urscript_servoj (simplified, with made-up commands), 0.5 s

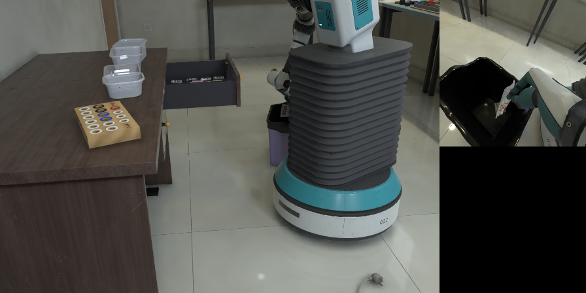R joints -42 38 85 38 -68 -151, -149 -516 363, -16 -33 -93, -91 41 2, 0, tips 6 47 121, 18 42 122, 6 44 67, -10 42 59, -22 40 54. Torso joints 108. Base. Camera 1290 1174 1141, -45 -78 -42, -86 51 -3
servoj([-0.7354, 0.6560, 1.4807, 0.6547, -1.1863, -2.6429])
rq_move(255)
set_thumb([0.006, 0.047, 0.121])
set_index([0.018, 0.042, 0.122])
set_middle([0.006, 0.044, 0.067])
set_ring([-0.010, 0.042, 0.059])
set_little([-0.022, 0.040, 0.054])
set_torso([0.108])
set_base([0.000, 0.000, 0.0000])

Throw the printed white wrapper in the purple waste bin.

servoj([-0.4422, 0.4715, 1.0596, 0.4945, -1.0618, -2.8763])
set_thumb([0.016, 0.054, 0.121])
set_index([0.020, 0.036, 0.119])
set_middle([0.006, 0.045, 0.063])
set_ring([-0.010, 0.043, 0.057])
set_little([-0.022, 0.041, 0.052])
set_base([0.000, 0.000, 0.0001])
